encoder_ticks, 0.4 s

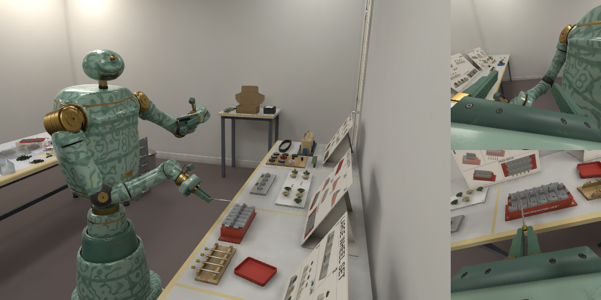R joints 25 -1 -47 95 -8 -81 -105, 542 -6 877, 85 -1 -53, -1 -100 1, 8. L joints 32 50 -19 125 -69 70 -87, 361 107 1157, -10 -99 -7, -96 11 -25, 110. Torso joints 342. Base. Camera 1032 -1188 1469, -32 90 -28, 94 33 -1
2328,2042,1511,3124,1957,1124,855,8,2413,2613,1831,3467,1258,2842,1059,110,342,0,0,2048

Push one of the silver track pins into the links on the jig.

2326,2031,1496,3096,1934,1139,874,0,2412,2613,1832,3467,1258,2843,1059,110,342,0,0,2048
